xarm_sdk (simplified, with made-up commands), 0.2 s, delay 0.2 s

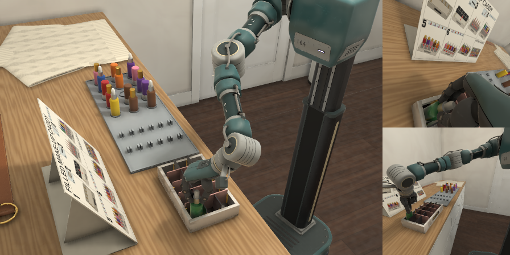R 629 89 98, -1 0 -100, 50 -87 0, 13, tips 15 33 124, 24 60 125, 6 61 125, -10 42 56, -22 42 51. Base. Camera 1141 661 913, -52 -61 -60, -77 64 2
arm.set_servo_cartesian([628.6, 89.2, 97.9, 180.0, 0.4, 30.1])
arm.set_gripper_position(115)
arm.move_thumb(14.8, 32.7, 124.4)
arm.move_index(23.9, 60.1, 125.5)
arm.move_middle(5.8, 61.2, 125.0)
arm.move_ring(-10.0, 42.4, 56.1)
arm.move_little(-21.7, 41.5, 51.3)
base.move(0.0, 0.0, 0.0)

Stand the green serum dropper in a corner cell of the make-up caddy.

arm.set_servo_cartesian([628.8, 89.0, 97.1, 180.0, 0.4, 30.0])
arm.set_gripper_position(194)
arm.move_thumb(14.9, 27.6, 124.6)
arm.move_index(23.7, 66.2, 125.6)
arm.move_middle(5.8, 66.6, 125.2)
arm.move_ring(-10.5, 42.0, 56.5)
arm.move_little(-21.0, 40.7, 52.0)
base.move(-0.1, -0.1, 0.0)
